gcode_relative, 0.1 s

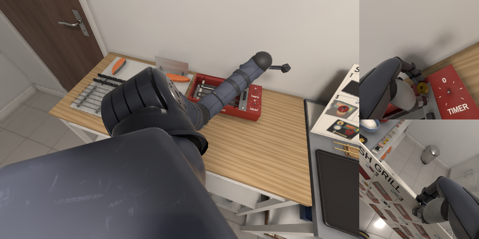R 416 -375 334, -16 14 -98, 73 -65 -21, 0, tips 14 39 125, 20 54 125, 4 50 127, -13 47 122, -27 50 109. L 566 536 84, 1 -1 -100, -49 -87 0, 30, tips 14 -24 124, 23 -69 125, 6 -69 125, -10 -41 64, -22 -40 57. Base. Head 73 56. Camera 71 67 645, 17 53 -83, 95 -30 0

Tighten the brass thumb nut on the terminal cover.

T2 G91 G1 X0.2 Y-0.3 Z-0.2 A0.0 B0.1 C11.7 S30.1
T2 M100 (index) -0.5 1.0 0.0
T2 M100 (ring) 0.0 0.6 1.0
T2 M100 (little) 0.5 0.7 1.5
